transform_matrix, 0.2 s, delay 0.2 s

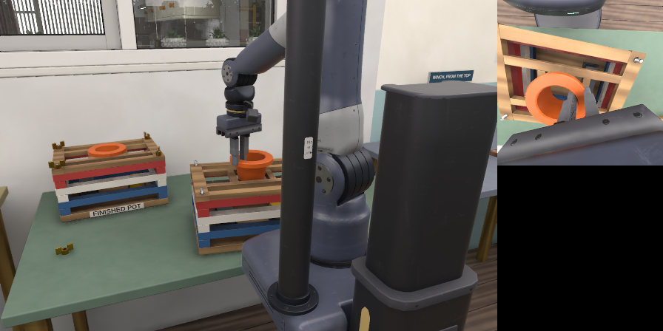R 344 111 221, 1 1 -100, -32 95 0, 17. Base. Camera -546 417 549, 88 -33 -34, -35 -94 0
matrix: -0.948 -0.318 0.014 0.344 -0.318 0.948 0.007 0.111 -0.016 0.002 -1.000 0.221; gripper: 0.017
base: 0.000 0.000 0.000

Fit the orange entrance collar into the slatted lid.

matrix: -0.948 -0.318 0.014 0.345 -0.318 0.948 0.005 0.110 -0.015 0.000 -1.000 0.186; gripper: 0.011
